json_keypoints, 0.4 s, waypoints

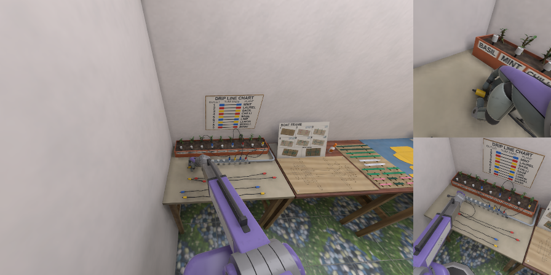R 731 126 5, -4 35 -94, 99 11 0, 9, tips 17 28 104, 18 68 106, 6 36 86, -8 31 78, -18 32 71. Base. Camera 39 152 893, 74 -17 -64, -23 -97 0
{"arm": {"points": [735.6, 83.9, 117.0, 716.4, 124.3, 4.7, 745.6, 127.5, 4.7], "thumb": [17.3, 27.7, 104.0], "index": [17.6, 68.0, 105.6], "middle": [6.4, 36.2, 86.4], "ring": [-8.2, 31.0, 78.2], "little": [-18.3, 32.0, 70.6]}, "base": [0.0, 0.0, 0.000]}

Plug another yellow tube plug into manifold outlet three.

{"arm": {"points": [739.1, 86.7, 104.6, 717.5, 125.0, -8.0, 746.6, 129.9, -8.1], "thumb": [17.1, 27.2, 103.8], "index": [17.6, 67.7, 105.6], "middle": [6.2, 35.9, 86.1], "ring": [-8.3, 31.3, 77.5], "little": [-17.9, 32.1, 71.1]}, "base": [0.1, 0.1, 0.000]}
